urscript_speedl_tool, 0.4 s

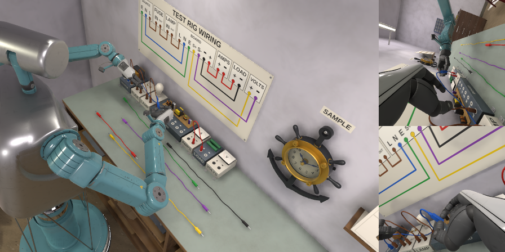R -17 969 993, -42 31 85, 89 -1 45, 1, tips 17 34 106, 19 56 108, 6 44 64. L -118 950 1108, 60 80 0, -49 37 79, 13, tips 15 -27 124, 16 -67 125, 6 -43 74. Base. Camera 1136, 10 73 67, 99 -13 0

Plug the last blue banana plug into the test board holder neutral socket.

speedl(in_tool([0.000, 0.000, 0.000, 0.00, 0.00, 0.00]), a=5) # right
rq_move(255) # right
set_thumb([0.000, 0.000, 0.000]) # right
set_index([0.000, 0.000, 0.000]) # right
set_middle([0.000, 0.000, 0.000]) # right
speedl(in_tool([0.014, -0.222, 0.016, 0.40, 0.05, -0.07]), a=5) # left
rq_move(221) # left
set_thumb([0.000, 0.000, 0.000]) # left
set_index([0.000, 0.000, 0.000]) # left
set_middle([0.000, 0.000, 0.000]) # left
set_base([0.000, 0.000, 0.000])
